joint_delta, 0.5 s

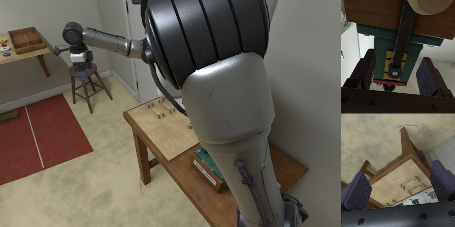R joints 2 30 4 111 32 -112 7, 391 -401 289, 0 0 -100, 0 -100 0, 94. L joints -21 18 -119 45 -129 -89 -47, -218 80 108, 49 -87 0, 87 49 0, 65. Torso joints 597. Base. Camera 99 443 767, -8 -74 -67, -99 11 0

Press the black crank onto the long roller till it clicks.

L471567487535473450472504 B500500500
